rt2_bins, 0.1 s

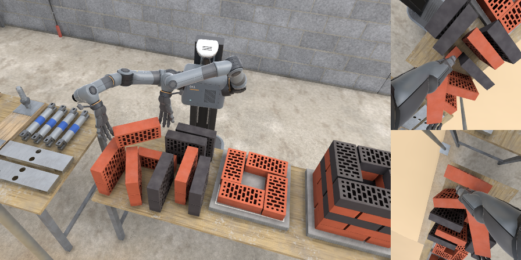R 632 -396 449, 40 86 -31, -7 -31 -95, 28, tips 58 103 74, 33 142 97, 6 153 101, -22 145 96. L 518 -181 443, 89 -22 -40, 39 -7 92, 28, tips 58 -103 74, 33 -143 97, 6 -153 102, -22 -146 95. Base. Camera 1513 106 1455, -69 -7 -72, -15 99 5

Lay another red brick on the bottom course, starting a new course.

0 128 128 128 128 128 128 180 128 128 128 128 128 128 128 128 128 128 128 128 128 128 128 128 128 128 180 128 128 128 128 128 128 128 128 128 128 128 128 128 128 128
